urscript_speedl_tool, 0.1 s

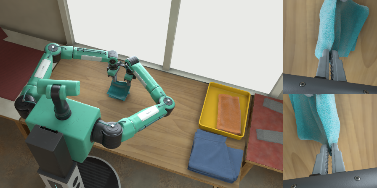R -34 1676 1315, -10 99 -4, 33 8 94, 8. L -132 1674 1344, 4 100 -9, -34 -7 -94, 4. Base. Camera 1780, 3 81 59, 100 -3 0

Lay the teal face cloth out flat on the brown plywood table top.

speedl(in_tool([-0.006, 0.102, 0.081, -0.03, -0.02, 0.00]), a=5) # right
rq_move(239) # right
speedl(in_tool([-0.007, -0.102, 0.082, 0.03, 0.03, 0.00]), a=5) # left
rq_move(255) # left
set_base([0.000, 0.000, 0.00])
